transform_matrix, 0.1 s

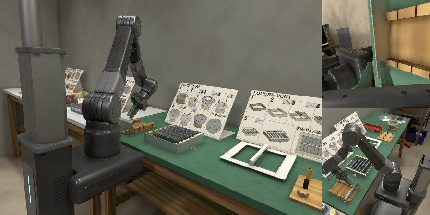R 361 166 949, -71 2 -71, 71 -1 -71, 14. Base. Camera -410 -669 1249, 76 61 -21, 63 -77 5
matrix: 0.026 0.709 -0.705 0.361 1.000 -0.015 0.022 0.166 0.005 -0.705 -0.709 0.949; gripper: 0.014
base: 0.000 0.000 0.000

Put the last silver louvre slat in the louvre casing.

matrix: 0.026 0.709 -0.705 0.359 1.000 -0.015 0.022 0.170 0.005 -0.706 -0.709 0.947
